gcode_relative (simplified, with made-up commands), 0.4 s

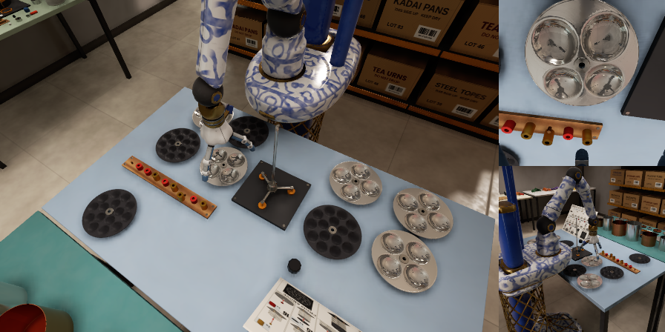R 407 -26 860, -1 0 -100, 35 94 0, 142, tips 0 -103 132, 87 50 134, -90 52 133. Base. Camera 783 338 1515, -48 -33 -82, -53 85 -3

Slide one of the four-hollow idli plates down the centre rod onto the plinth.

G91 G1 X-1.6 Y0.5 Z-17.5 A-0.1 B0.0 C2.4 S141.8
